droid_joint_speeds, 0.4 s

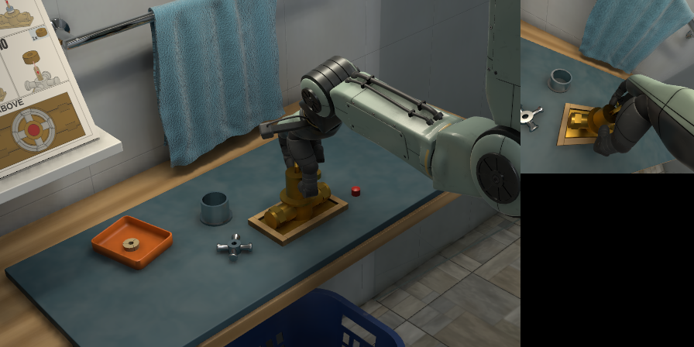R joints 26 -12 103 -15 -57 24, 444 -202 86, -1 0 -100, 70 -71 -1, 30, tips 22 22 129, 22 90 131, 8 53 89, -13 48 79. Torso joints 786. Camera -98 792 814, 45 -72 -53, -87 -50 -6

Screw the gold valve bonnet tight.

[0.36, 0.03, -0.03, 0.90, 0.05, -1.50, 0.74, 0.000, 0.000, 0.000, 0.000, 0.000, 0.000, 0.000, 0.000, 0.000, 0.000, 0.000, 0.000, 0.000]
